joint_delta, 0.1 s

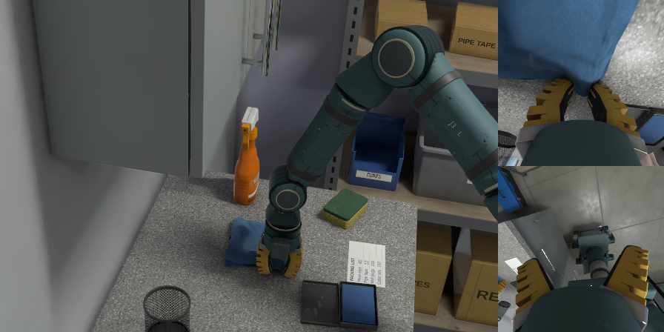R joints -43 37 -9 104 -14 52 44, 458 75 248, 0 0 -100, 0 -100 0, 87. L joints 44 38 -39 110 -143 -24 86, 173 619 15, -5 1 -100, 20 -98 -2, 24. Torso joints 185. Camera -905 384 1058, 78 22 -59, 31 -95 5

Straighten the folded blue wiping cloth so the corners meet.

L499500499501499498500497
